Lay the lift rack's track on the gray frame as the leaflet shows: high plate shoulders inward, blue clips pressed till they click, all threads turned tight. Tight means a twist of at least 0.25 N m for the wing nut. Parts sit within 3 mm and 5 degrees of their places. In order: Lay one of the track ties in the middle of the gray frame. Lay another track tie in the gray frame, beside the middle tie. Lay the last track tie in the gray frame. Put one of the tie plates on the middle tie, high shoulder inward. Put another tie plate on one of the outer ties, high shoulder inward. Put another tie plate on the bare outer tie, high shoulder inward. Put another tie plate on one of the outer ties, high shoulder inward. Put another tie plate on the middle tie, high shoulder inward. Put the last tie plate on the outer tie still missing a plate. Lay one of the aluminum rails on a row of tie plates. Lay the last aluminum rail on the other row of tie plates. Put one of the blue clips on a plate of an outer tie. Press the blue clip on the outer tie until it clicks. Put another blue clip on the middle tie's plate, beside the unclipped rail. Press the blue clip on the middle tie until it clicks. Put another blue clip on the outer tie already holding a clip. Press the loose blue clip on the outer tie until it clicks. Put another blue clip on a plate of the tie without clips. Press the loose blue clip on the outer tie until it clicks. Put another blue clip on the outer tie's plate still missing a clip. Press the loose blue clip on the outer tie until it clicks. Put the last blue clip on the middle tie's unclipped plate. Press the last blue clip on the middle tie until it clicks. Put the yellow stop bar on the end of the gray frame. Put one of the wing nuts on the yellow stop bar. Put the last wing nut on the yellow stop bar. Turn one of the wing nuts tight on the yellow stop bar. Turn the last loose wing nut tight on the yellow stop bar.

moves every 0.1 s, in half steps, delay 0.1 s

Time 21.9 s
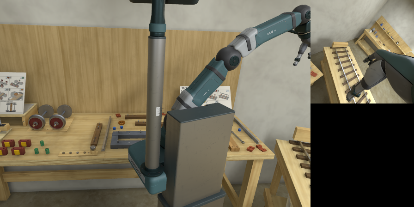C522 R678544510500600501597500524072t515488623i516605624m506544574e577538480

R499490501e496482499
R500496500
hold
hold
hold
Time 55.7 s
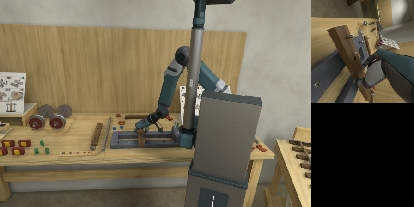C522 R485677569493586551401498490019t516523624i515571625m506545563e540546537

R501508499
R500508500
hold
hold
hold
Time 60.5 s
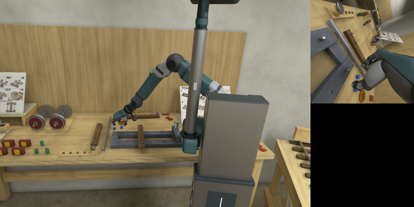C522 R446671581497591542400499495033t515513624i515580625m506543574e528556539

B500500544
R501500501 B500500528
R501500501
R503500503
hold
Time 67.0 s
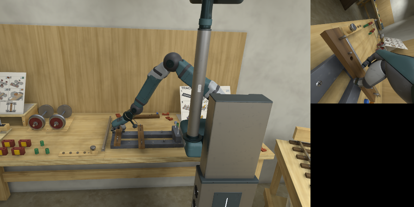C522 R448676567496592538400499492020t515523624i516570626m506545563e525554534

R500504500
R500508500
R500508500
R501504499
R501500499501500501500
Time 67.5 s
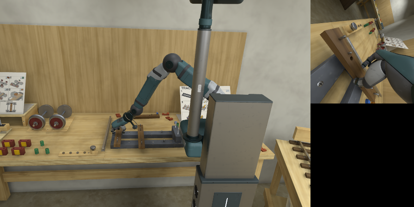C522 R448678567496592538400499492020t515523624i516570626m506545563e525555534

hold
hold
R500506500
R500512500
R500514500
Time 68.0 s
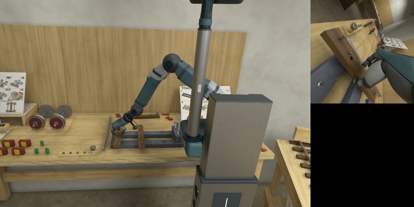C522 R448679567495592538400498492020t515523624i516570626m506545563e524556534

R501514501
hold
R500502500
hold
hold
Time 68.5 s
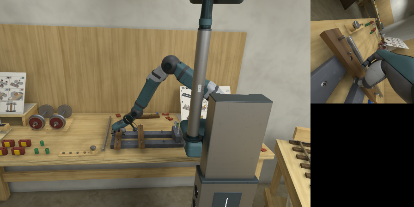C522 R448682567495592538400498492019t515523624i516570626m506545563e523558535

R500502500t501511497i500488497
Rt500504499i500496499
Rt500499500i500501500
Rt500497500i501503500
Rt501495500i501505500
R500498500t500498500i500502500m500499503
R500486503t500493500i500507500m500499505
R501472510497504500500t500495500i499505500m500500506
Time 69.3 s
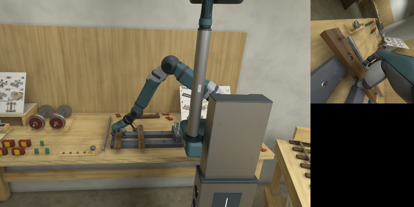C522 R448682567495592538400498492026t515518624i516575626m506544564e523558535

R503468525493512501500m500500506
R503470545490520504500m500500506
R504470564486526506500
R508468574484530507500
R511468576484532507500m500500501
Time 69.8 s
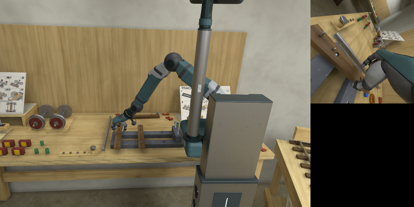C522 R449675575498595532400496505033t515514624i515580626m506544573e527554538

R512472578484532507500
R514478579486532508500
R517488579486534508500
R519498579486534508500
R521504578486532508500
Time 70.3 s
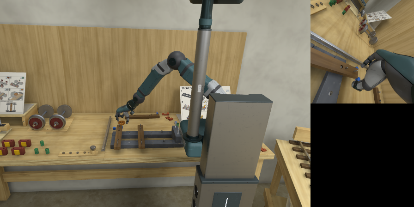C522 R452668595499598519407492535033t515513624i515580626m506543574e531554546

R524510578487532510500
R528510579487534510500
R531512579486534511500
R531510579487532510500
R532512578489532511500
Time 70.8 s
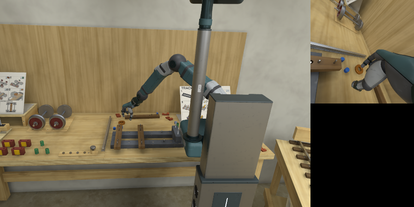C522 R458671614494600507423491563033t515513624i515580626m506543574e534559555

R535512578489532511500
R539512577489532511500
R542512577487534513500
R544512575487534513500
R544512575490532513500
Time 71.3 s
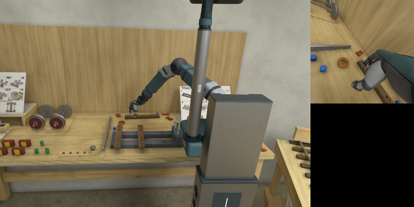C522 R466674634484599498446493584033t515513624i515580626m506543574e538566564

R546512575490532513500
R551512574490532513500
R549510569490530513500
R546512561491528511500
R537514548494522508500
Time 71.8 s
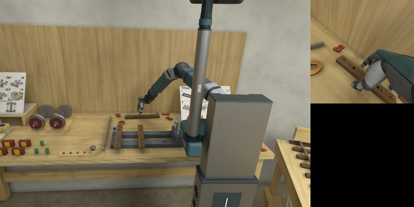C522 R477677653472596494473498596033t515513624i515580626m506543574e544573573

R527516533497514506500
R515512516499508504500
hold
R501498501500500500500
hold
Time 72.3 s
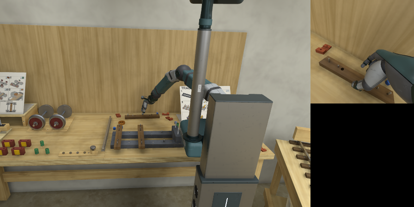C522 R482680660466594495485500599033t515513624i515580626m506543574e546578576

hold
R501514499
R503526500
R503532500
R501530501
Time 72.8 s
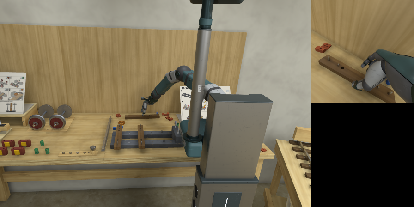C522 R483682660467594495485500599033t515513624i515580626m506543574e546580577

R500528500
R500528500
R500518500
hold
hold
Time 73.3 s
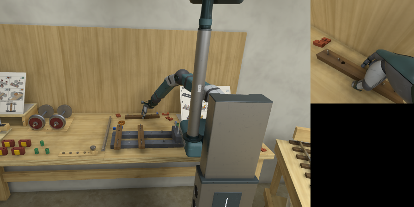C522 R483689660467594495485500599033t515513624i515580626m506543574e545585578

Rt500505500i500495500
hold
Rt500505500i500495500
Rt500504500i500494500
Rt500504500
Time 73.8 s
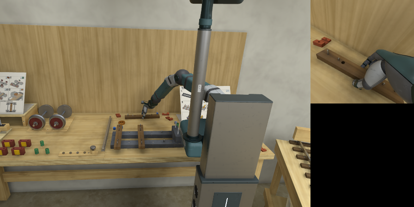C522 R483689660467594495485500599026t515518624i515574626m506543574e545585578

Rt500504500i500494500
Rt500504500i500500499
Rt500502500i500496499
Rt500507499i501490498m500500498
Rt501513497i502484497m500500497
Rt501515496i502484496m500500497
Rt501516496i502484496m500500497
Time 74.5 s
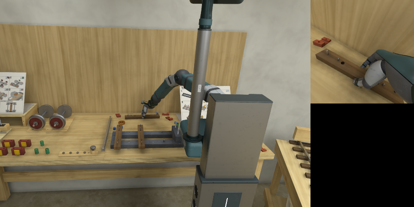C522 R483689660467594495485500599020t516521624i516569625m506544572e545585578

R500496500m500500497
R500486500m500500497
R503474497m500500497
R511466483
R523462466m500500497
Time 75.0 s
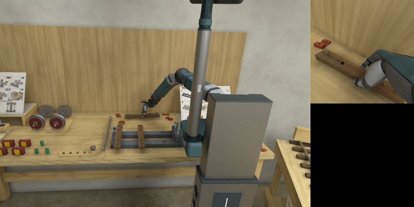C522 R483686660467594495485500599019t515522624i516569625m507544567e545583577

R534456446
R543452429
R547450422m500501498
R550450420
R551450418
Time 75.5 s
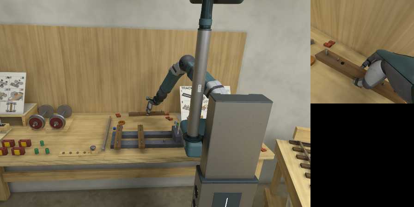C522 R493674644466594495485499599020t515522624i516569625m507544564e550562571

R550450417
R548450418
R550450420
R550450420
R550450420
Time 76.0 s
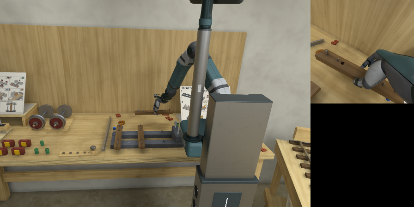C522 R507661623466594495485499599020t515522624i516569625m507545563e558542558

R548452424
R543458432
R534466446
R524474459
R514486477
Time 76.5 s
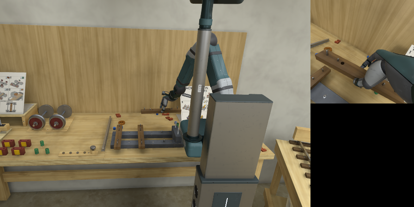C522 R518651606466594495485499599020t515522624i516569625m507545563e568528543

hold
hold
hold
hold
B500500497
B500500491
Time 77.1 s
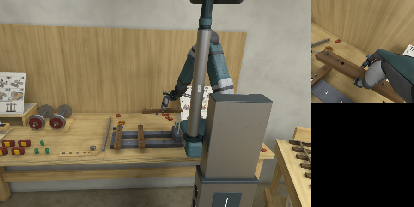C522 R519650604467594495485500599020t515522624i516569625m507545563e570526540

R500498500 B500500482
B500500474
B500500467
R501500501 B500500461
B500500454
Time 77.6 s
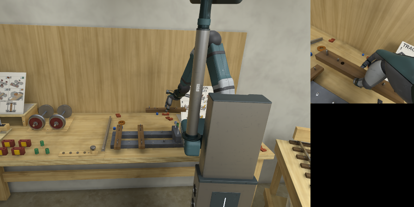C522 R527650609467594497492500600020t515522624i516569625m507545563e573526541

R503498500500500500500 B500500448
B500500442
B500500437
B500500432
R501500501 B500500428
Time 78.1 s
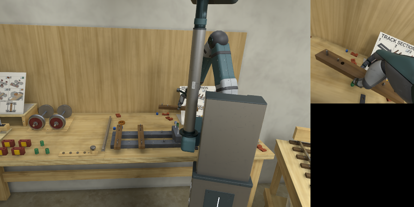C522 R551650619467594504511500599020t515522624i516569625m507545563e583526544

B500500424
B500500420
B500500418
B500500416
B500500414
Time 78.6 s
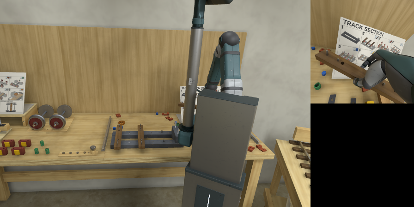C522 R588650625469594513539500592020t515522624i516569625m507545563e598526544

Rt502516497 B500500413
R501498499 B500500413
B500500413
B500500414
B500500416
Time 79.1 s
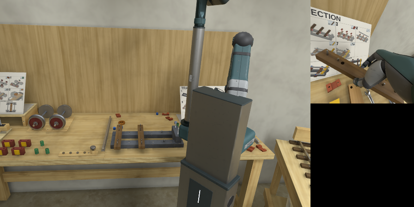C522 R630650619475594522565500576020t516522624i516569625m507545563e613526540

B500500419
B500500421
B500500425
B500500428
B500500433
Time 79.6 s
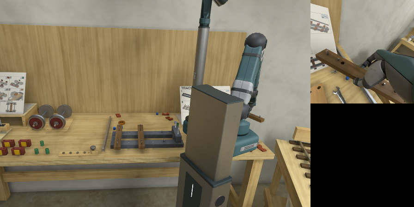C522 R665650603482594528585500553020t516522624i516569625m507545563e626526531

B500500439
B500500445
B500500450
R500500500 B500500457
B500500463
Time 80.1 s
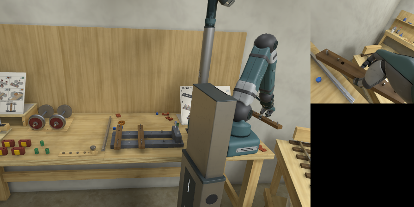C522 R687650584489594531594500534020t516522624i516569625m507545563e633526523

R499498501 B500500470
B500500477
B500500485
R499500501 B500500493
B499500498
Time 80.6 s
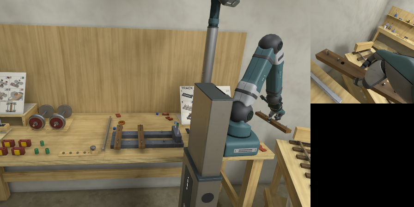C522 R696650574492594533597500524020t516522624i516569625m507545563e636526518

B495500500
B490500501
B485500501
B481500500
B476500500
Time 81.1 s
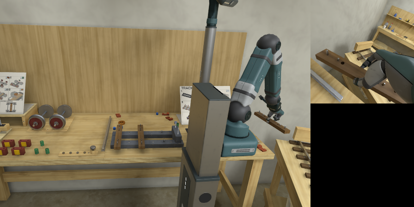C522 R692650573492594533597500524020t516522624i516569625m507545563e633526518

B471500500
B466500500
B462500500
R499498499 B458500500
B454500500
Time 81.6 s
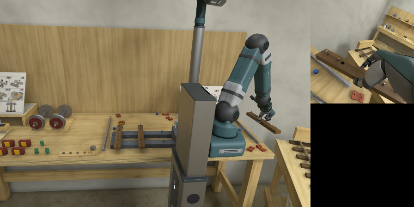C522 R677650571492594533597500524020t516522624i516569625m507545563e617526516

B450500500
B446500500
B443500500
B440500500
B437500500
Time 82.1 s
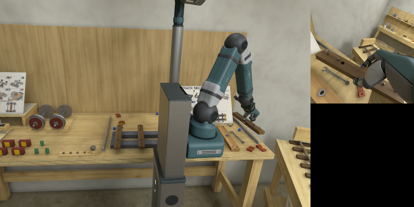C522 R650650568492594533597500524020t516522624i516569625m507545563e590526512

B434500500
B431500500
B429500500
B427500500
B426500500
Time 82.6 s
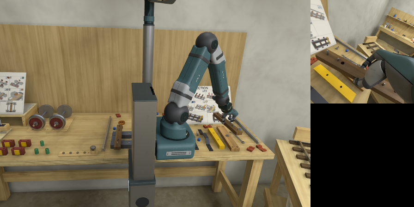C522 R615650563492594533597500524020t516522624i516569625m507545563e556526508

B424500500
B423500500
B422500500
B423500500
B423500500
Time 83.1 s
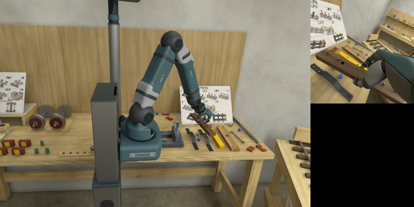C522 R575650558492594533597500524020t516522624i516569625m507545563e516526502

B423500500
B423500500
B423500500
B425500500
B427500500
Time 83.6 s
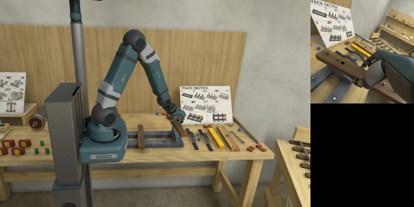C522 R535650553492594533597500524020t516522624i516569625m507545563e476526497

B429500500
B430500500
B432500500
B436500500
B439500500
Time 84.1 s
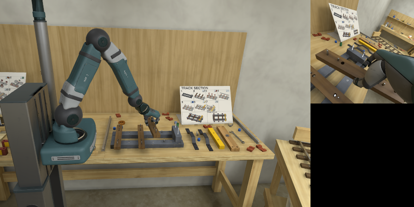C522 R498650548492594533597500524020t516522624i516569625m507545563e438526492

B442500500
B445500499
B449500500
B452500500
B456500500
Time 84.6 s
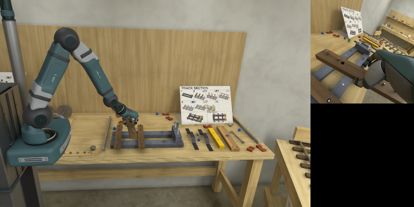C522 R468650544492594533597500523020t516522624i516569625m507545563e408526488

B460500500
B465500500
B470500500
B474500500
B479500500
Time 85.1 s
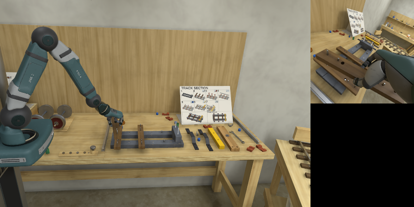C522 R448650541492594533597500523020t516522624i516569625m507545563e388526486

B484500500
B489500500
B493500500
B497500502
B500500511
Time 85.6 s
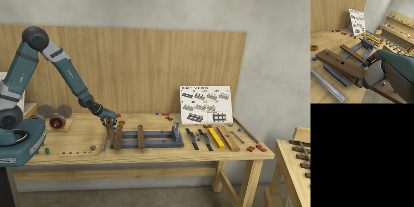C522 R440650540492594533597500523020t516522624i516569625m507545563e381526485

B501500526
B500500542
R497498503 B500500555
B500500565
B500500571
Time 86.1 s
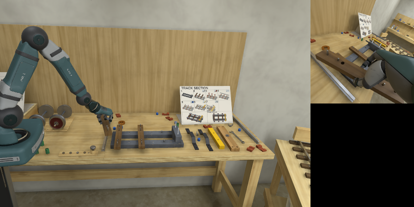C522 R430650552488594532594500534020t516522624i516569625m507545563e377526490

B500500574
B500500573
B500500569
B500500561
B500500550
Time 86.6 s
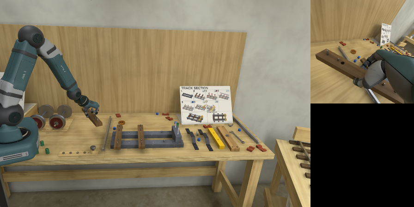C522 R403650573481594528582500557020t516522624i516569625m507545563e368526500

B500500537
B500500522
R501498499
hold
R501500499
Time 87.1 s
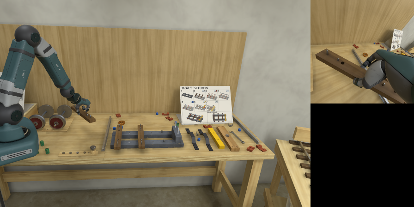C522 R390650580478594525575500567020t516522624i516569625m507545563e363526503

hold
hold
hold
R524504510500504500500
R548508520500508500500
